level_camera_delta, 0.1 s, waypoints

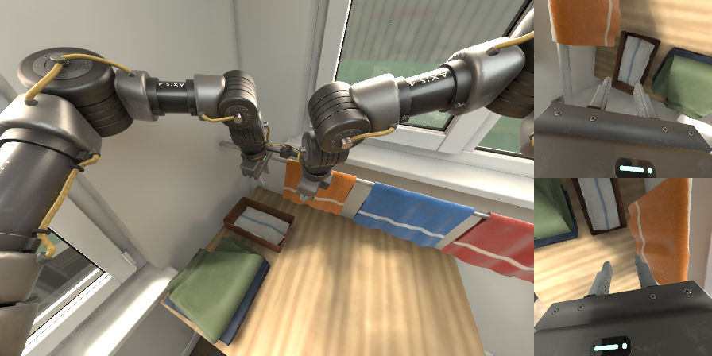R 119 367 390, 4 92 39, 43 -36 82, 40. L -11 365 458, 16 94 31, -43 35 -83, 40. Base. Head 3 39. Camera 743, 0 63 78, 100 0 0

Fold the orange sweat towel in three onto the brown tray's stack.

R580440510501500499500 L580440510499499501500 B500500500 E499500
